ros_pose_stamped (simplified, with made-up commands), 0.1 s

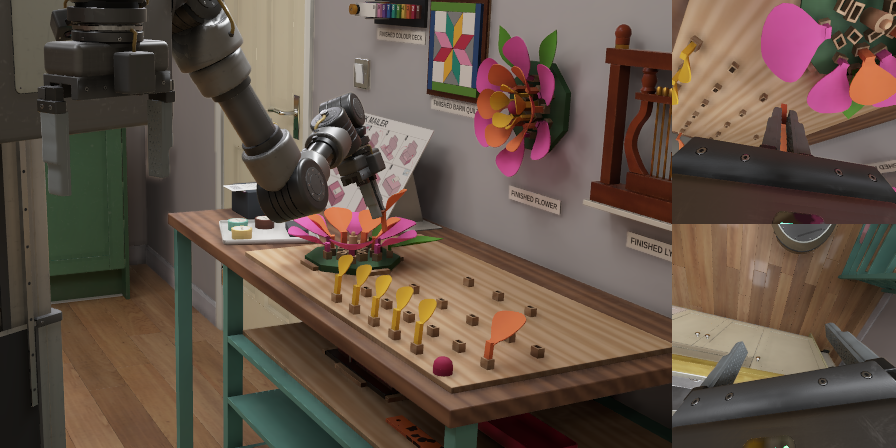R 505 -278 1261, 0 0 -100, 0 100 0, 110. L 139 741 997, 37 12 -92, -14 99 8, 9. Base. Camera 1203 -893 1432, -57 79 -23, 81 59 2
right_pose: {position: {x: 0.5049, y: -0.2780, z: 1.2605}, orientation: {x: 0.000, y: -1.000, z: 0.000, w: 0.000}}
right_gripper: {position: 0.1100}
left_pose: {position: {x: 0.1394, y: 0.7406, z: 0.9971}, orientation: {x: -0.063, y: 0.978, z: 0.051, w: 0.191}}
left_gripper: {position: 0.0090}
base: {forward: 0.0000, left: 0.0000, turn_left: 0.000}

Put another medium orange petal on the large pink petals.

right_pose: {position: {x: 0.5048, y: -0.2782, z: 1.2605}, orientation: {x: 0.000, y: -1.000, z: 0.000, w: 0.000}}
left_pose: {position: {x: 0.1077, y: 0.7684, z: 0.9926}, orientation: {x: 0.017, y: 0.984, z: 0.026, w: 0.173}}
left_gripper: {position: 0.0085}
